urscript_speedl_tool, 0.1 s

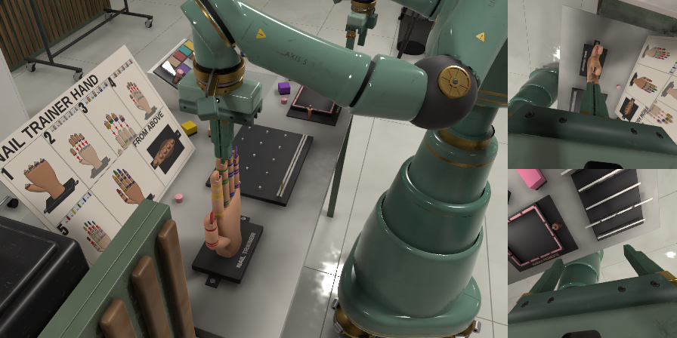R 312 586 1209, 0 100 0, 49 0 87, 110. L -45 422 519, 0 100 0, -94 0 34, 1. Base. Camera 693, 1 67 75, 100 -1 0

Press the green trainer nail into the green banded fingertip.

speedl(in_tool([0.000, 0.000, 0.000, 0.00, 0.00, 0.00]), a=5) # right
rq_move(0) # right
speedl(in_tool([0.001, 0.000, -0.020, 0.00, 0.00, 0.00]), a=5) # left
rq_move(219) # left
set_base([0.000, 0.000, 0.00])
